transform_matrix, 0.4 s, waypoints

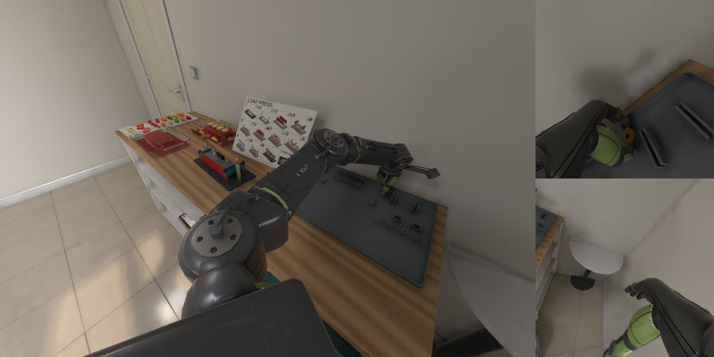R 281 -286 365, 0 0 -100, 100 0 0, 96, tips 15 -12 123, 21 106 124, 4 106 125, -12 107 122, -28 104 102. L 684 446 22, 0 1 -100, -87 -48 0, 26, tips 15 -25 125, 24 -67 126, 6 -65 125, -10 -40 66, -21 -39 59. Base. Head 71 37. Camera 51 82 498, 26 75 -61, 94 -33 0
right matrix: 0.000 1.000 -0.002 0.281 1.000 0.000 -0.001 -0.286 -0.001 -0.002 -1.000 0.365; gripper: 0.096; thumb: 0.015 -0.012 0.123; index: 0.021 0.106 0.124; middle: 0.004 0.106 0.125; ring: -0.012 0.107 0.122; little: -0.028 0.104 0.102
left matrix: 0.485 -0.875 -0.003 0.684 -0.875 -0.485 0.014 0.446 -0.014 -0.004 -1.000 0.022; gripper: 0.026; thumb: 0.015 -0.025 0.125; index: 0.024 -0.067 0.126; middle: 0.006 -0.065 0.125; ring: -0.010 -0.040 0.066; little: -0.021 -0.039 0.059
base: 0.000 0.000 0.000
head: 1.237 0.649

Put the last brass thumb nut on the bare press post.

right matrix: 0.000 1.000 -0.001 0.281 1.000 0.000 -0.001 -0.286 -0.001 -0.001 -1.000 0.365; ring: -0.013 0.107 0.122
left gripper: 0.008; thumb: 0.016 -0.038 0.122; index: 0.023 -0.059 0.124; middle: 0.006 -0.061 0.124; ring: -0.010 -0.040 0.061; little: -0.020 -0.039 0.056
